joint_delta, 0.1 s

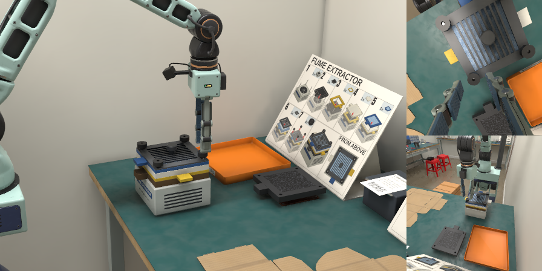R joints -1 27 -1 93 1 59 10, 544 -2 179, 1 1 -100, 20 98 1, 46. Torso joints 327. Base. Camera -48 -1366 806, 37 85 -38, 92 -39 1

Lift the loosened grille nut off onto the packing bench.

R500507500508500486500500 B500500500
